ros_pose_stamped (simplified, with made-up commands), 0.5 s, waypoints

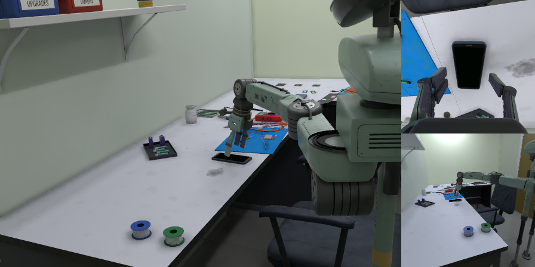R 515 -705 48, 23 -16 -96, 39 92 -6, 87. Camera 352 851 589, 17 -94 -29, -98 -16 -7
pose: {position: {x: 0.5149, y: -0.7054, z: 0.0483}, orientation: {x: 0.194, y: 0.970, z: -0.055, w: 0.132}}
gripper: {position: 0.0870}

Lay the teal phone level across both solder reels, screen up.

pose: {position: {x: 0.5181, y: -0.7063, z: 0.0304}, orientation: {x: 0.189, y: 0.972, z: -0.051, w: 0.129}}
